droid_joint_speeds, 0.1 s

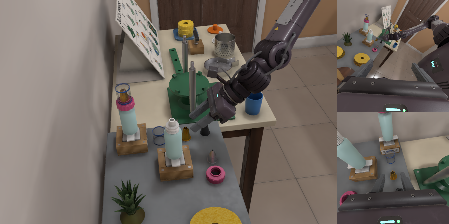R joints 79 94 -131 115 10 -27 -91, 441 -432 866, 73 -10 -68, -14 -99 0, 44. L joints 34 62 -11 142 -66 29 -76, 309 47 1181, -5 -86 -50, -90 -18 40, 110. Torso joints 775. Camera 592 245 1497, -9 -76 -65, -98 16 -6

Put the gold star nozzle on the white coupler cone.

[-0.09, -0.39, -0.06, -0.32, 0.14, 0.00, 0.20, 0.60, 0.02, -0.01, -0.03, -0.02, -0.01, -0.01, -0.01, 0.00, 0.000]
